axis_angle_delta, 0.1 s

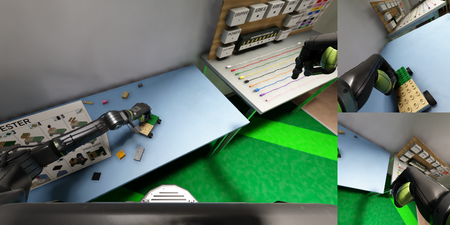R 398 -358 1174, -1 0 -100, 99 17 -1, 0, tips 21 44 81, 17 48 125, 6 43 74, -10 40 66, -23 38 59. L 506 103 809, 22 -26 -94, -78 52 -33, 0, tips 21 -44 80, 17 -46 124, 6 -43 75, -10 -40 66, -22 -39 60. Base. Head 0 54. Camera 96 -1 1416, 59 0 -81, 0 -100 0

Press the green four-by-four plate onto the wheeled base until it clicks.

right position: 0.0 0.0 0.0; rotation: 0.29 -0.96 -0.01 0.1; thumb: 0.0 0.0 0.0; index: 0.0 0.0 0.0; middle: 0.0 0.0 0.0; ring: 0.0 0.0 0.0; little: 0.0 0.0 0.0
left position: -0.7 -1.6 -0.1; rotation: 0.97 0.09 0.21 0.1; thumb: 0.0 -0.1 -0.1; index: -0.1 -0.2 0.1; middle: 0.0 0.0 0.0; ring: 0.0 0.0 0.0; little: 0.0 0.0 0.0
base: 0.0 0.0 0.0
